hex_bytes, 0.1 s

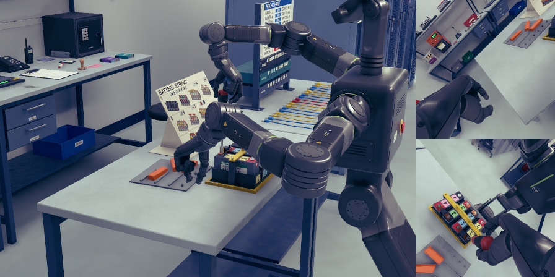R 56 485 1921, -30 95 6, 93 31 -19, 38, tips 15 20 125, 24 73 125, 6 74 125, -10 40 66, -21 39 60. L -37 592 1450, 0 100 0, 81 0 -58, 6, tips 16 -32 124, 16 -62 126, 6 -43 74, -10 -40 66, -22 -39 59. Base. Camera 792, 0 31 95, 100 0 0

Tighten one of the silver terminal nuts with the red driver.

8008008008087FF7F299C8008008008008008008008008008008008008008008008037FB800800800800EF7800800800800800800800800800800800800800800800800800800
